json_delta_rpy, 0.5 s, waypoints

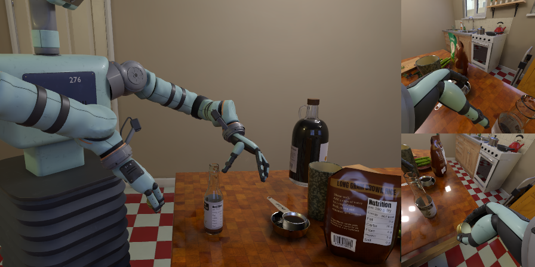R 408 29 128, -18 50 -85, 96 -11 -26, 22, tips 12 21 104, 16 56 105, 3 55 105. L 487 261 142, 22 -64 -74, -92 -39 6, 81, tips 13 10 103, 18 -88 105, 4 -89 106. Camera 879 -349 429, -64 73 -25, 75 66 0

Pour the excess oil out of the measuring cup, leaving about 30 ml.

{"right": {"position": {"x": -0.2, "y": -0.1, "z": 0.1}, "grip": 0.08, "thumb": {"thumb_x": 1.0, "thumb_y": 21.8, "thumb_z": -6.9}, "index": {"index_x": -0.1, "index_y": -13.7, "index_z": -4.2}, "middle": {"middle_x": 0.3, "middle_y": -7.3, "middle_z": -2.3}}, "left": {"position": {"x": 60.4, "y": 29.3, "z": -29.9}, "rotation": {"roll": 20.2, "pitch": 6.2, "yaw": -1.1}, "thumb": {"thumb_x": -0.2, "thumb_y": -0.1, "thumb_z": 0.1}, "index": {"index_x": 0.4, "index_y": -1.9, "index_z": 0.0}, "middle": {"middle_x": 0.0, "middle_y": -0.2, "middle_z": 0.0}}}
